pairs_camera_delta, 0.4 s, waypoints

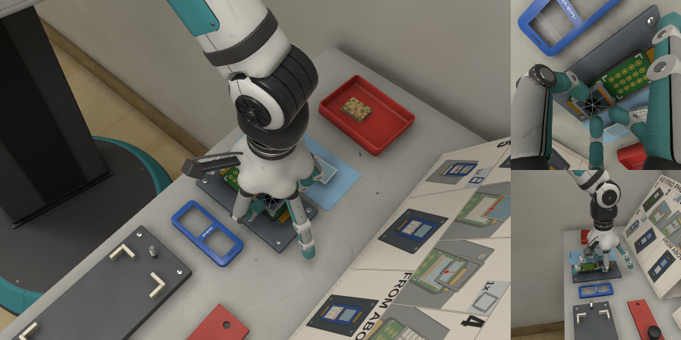R 22 37 707, 2 48 88, 67 -66 35, 34, tips 0 -26 133, 100 -33 140, 14 20 132, -14 20 132, -93 -30 143. Camera 658, 2 -52 -85

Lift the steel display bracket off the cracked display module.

position x=+0 y=+2 z=+3 rotation rx=-2.5 ry=-1.8 rz=+1.1 grip=+1 thumb thumb_x=+0 thumb_y=-1 thumb_z=+0 index index_x=+0 index_y=+0 index_z=+0 middle middle_x=+0 middle_y=+1 middle_z=+0 ring ring_x=+0 ring_y=+1 ring_z=+0 little little_x=-2 little_y=-1 little_z=-2
